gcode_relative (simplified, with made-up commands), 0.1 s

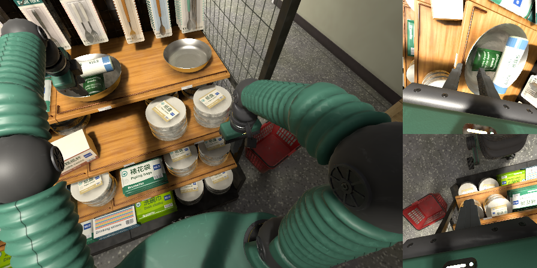R 359 -240 874, 0 0 -100, 0 100 0, 0. L 704 189 988, 41 0 -91, 91 0 41, 35. Base. Head -20 57. Camera 98 -24 1465, 50 -18 -84, -34 -94 0

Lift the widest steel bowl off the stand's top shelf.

T2 G91 G1 X3.6 Y0.1 Z-12.8 A0.0 B0.0 C0.0 S31.0
